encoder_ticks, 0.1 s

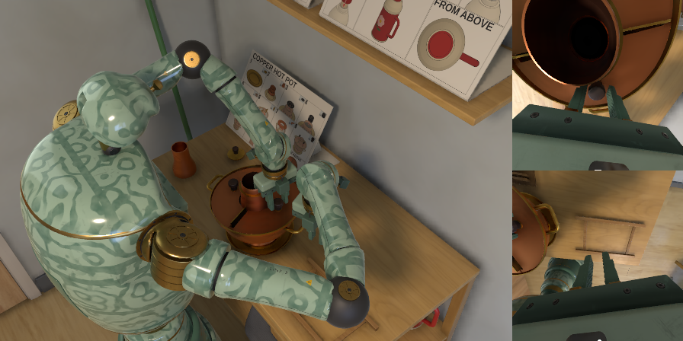R joints 78 54 -76 121 119 -116 -96, 403 -229 248, 1 0 -100, 34 -94 0, 19. L joints 118 -10 -138 89 137 -50 173, 429 -30 180, 1 -2 -100, 100 -8 1, 35. Torso joints 370. Base. Camera -120 -834 1309, 36 60 -72, 81 -58 -7
2936,2665,1187,3425,3406,726,956,19,3387,1937,480,3059,3601,1481,4011,35,370,0,0,2048

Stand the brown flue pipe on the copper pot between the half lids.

2936,2665,1187,3425,3406,726,956,19,3385,1938,481,3058,3601,1479,4010,35,370,0,0,2048
